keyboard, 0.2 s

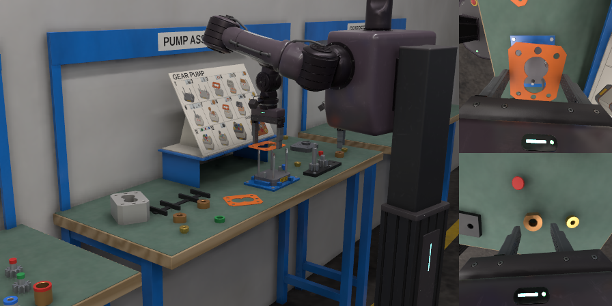R 455 541 2201, 0 100 0, 34 0 94, 52. L 129 449 1835, 0 100 -1, -74 0 67, 91. Base. Camera 1444, 0 26 97, 100 -1 0

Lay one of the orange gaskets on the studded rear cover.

L> d16 f3 w12 q3 x12
